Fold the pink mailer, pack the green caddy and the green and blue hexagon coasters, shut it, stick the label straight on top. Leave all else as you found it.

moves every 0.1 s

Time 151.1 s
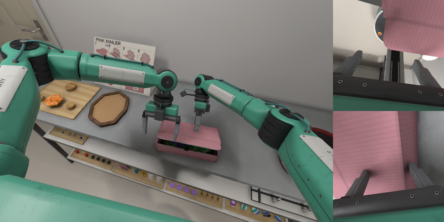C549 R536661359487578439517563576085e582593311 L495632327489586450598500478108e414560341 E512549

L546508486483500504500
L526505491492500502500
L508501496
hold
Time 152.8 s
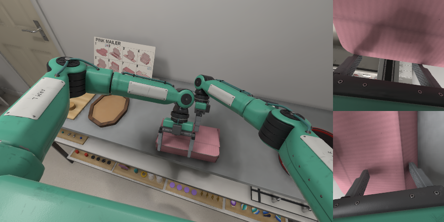C549 R536661359487578439517562576085e582594311 L506648318486576437598500479108e428573342 E512549

L498533491
R501499499 L499533493
L499533495502500499500
L500533499509500497500
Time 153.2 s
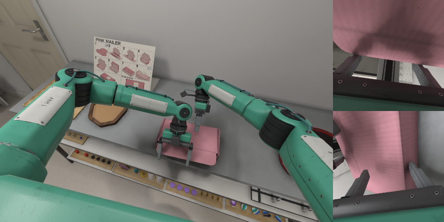C549 R537661359487579440517562577085e583594310 L505662315487578439598500479108e429582341 E512549

L501530503516500496500e501500500
L502520507520500495500e499491502
L503509511522500495500
L504497515524500495500
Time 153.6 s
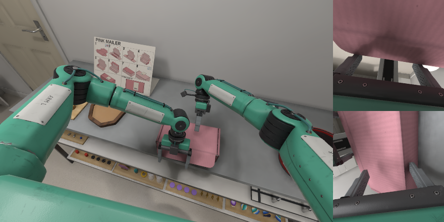C549 R537662360487579440518561577086e583593311 L506670317492593464597500478108e428579341 E512549

L505487520524499494500
L507480527523499494500
R496499492498499501506 L508478532522498495500
L509481534517497496500
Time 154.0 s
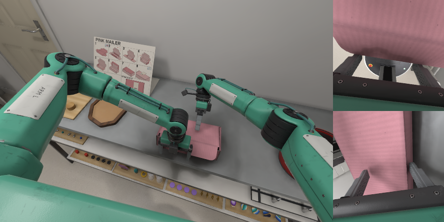C549 R538661360487581442519559578085e584593310 L508663326499600493597499476108e426570342 E512549

L508487530511497497500
L506492523e503493501
R498504495 L505493520e503494501
L503494513
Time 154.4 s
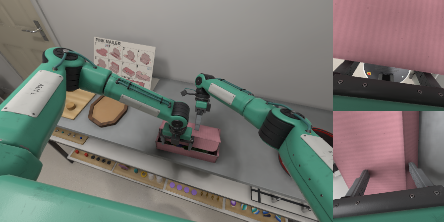C549 R537660360486578439517562576085e582593311 L510662335500600499597500477108e427567343 E512549

hold
hold
hold
R499505496503500499500 L501495502504498499500
